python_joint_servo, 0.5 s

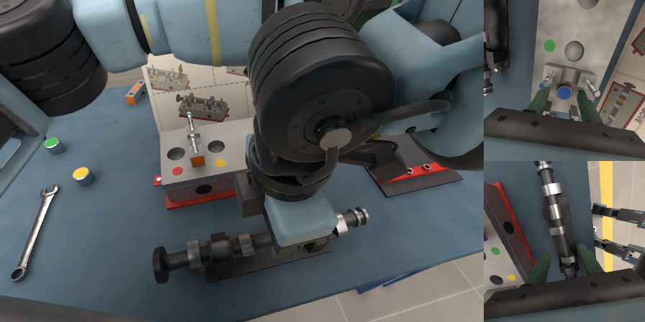R joints 143 16 -94 122 -71 81 -9, 340 -13 943, 0 0 -100, -93 -37 0, 54. L joints 132 2 -91 72 100 -93 0, 540 -40 935, 0 1 -100, 94 35 0, 52. Torso joints 337. Base. Head 8 51. Camera 212 10 1231, 62 8 -78, 13 -99 0
right.servo_j([2.502, 0.285, -1.634, 2.124, -1.242, 1.421, -0.150])
right.gripper.move(0.054)
left.servo_j([2.298, 0.039, -1.589, 1.248, 1.737, -1.622, 0.000])
left.gripper.move(0.052)
torso.move(0.337)
base.move(0.000, 0.000, 0.000)
head.move(0.134, 0.893)

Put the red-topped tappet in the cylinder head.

right.servo_j([2.502, 0.283, -1.635, 2.122, -1.243, 1.421, -0.149])
left.servo_j([2.448, 0.107, -1.521, 1.273, 1.855, -1.749, -0.021])
